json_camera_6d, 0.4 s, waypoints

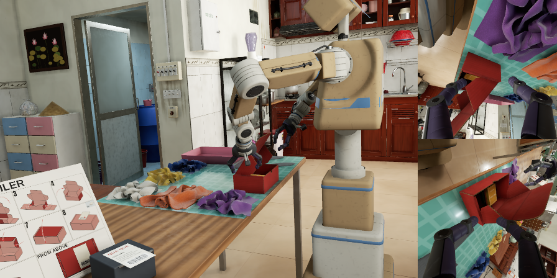R 326 26 1743, -56 75 -35, -50 -65 -57, 33, tips 0 -25 146, 0 25 147. L 145 116 1466, 11 67 73, -98 18 -2, 78, tips 0 48 146, 0 -47 147. Base. Camera 1287, -7 -98 -16
{"right": {"position": [0.326, 0.026, 1.743], "rotation": [0.655, 0.142, -0.742, -0.504, -0.649, -0.570], "gripper": 0.033, "thumb": [0.000, -0.025, 0.146], "index": [0.000, 0.025, 0.147]}, "left": {"position": [0.145, 0.116, 1.466], "rotation": [0.148, 0.717, -0.681, -0.983, 0.184, -0.019], "gripper": 0.078, "thumb": [0.000, 0.048, 0.146], "index": [0.000, -0.047, 0.147]}, "base": [0.000, 0.000, 0.000]}

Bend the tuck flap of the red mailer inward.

{"right": {"position": [0.312, -0.003, 1.742], "rotation": [0.459, -0.285, -0.841, -0.694, -0.707, -0.139], "gripper": 0.033, "thumb": [0.000, -0.025, 0.146], "index": [0.000, 0.025, 0.147]}, "left": {"position": [0.143, 0.106, 1.508], "rotation": [-0.285, 0.679, -0.677, -0.919, 0.007, 0.395], "gripper": 0.078, "thumb": [0.000, 0.048, 0.146], "index": [0.000, -0.048, 0.147]}, "base": [0.000, 0.000, 0.000]}
